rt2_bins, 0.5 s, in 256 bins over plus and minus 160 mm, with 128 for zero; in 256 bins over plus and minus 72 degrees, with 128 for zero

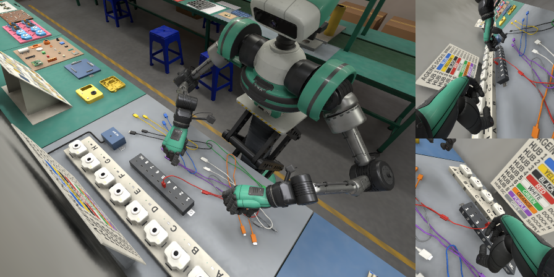R 472 -33 102, -1 0 -100, 88 48 -1, 11, tips 18 29 106, 18 65 107, 6 43 74, -10 40 66, -22 39 60. L 470 255 150, 35 -5 -94, -46 86 -22, 13, tips 18 -27 106, 18 -67 108, 7 -44 74, -10 -40 66, -21 -39 60. Base. Camera 748 404 796, -46 -49 -74, -77 64 6

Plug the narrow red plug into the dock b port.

0 117 205 94 128 128 128 226 128 128 128 128 128 128 128 128 128 128 128 128 128 128 128 119 141 133 138 109 76 220 128 128 128 128 128 128 128 128 128 128 128 128 128 128 128 128 128 128
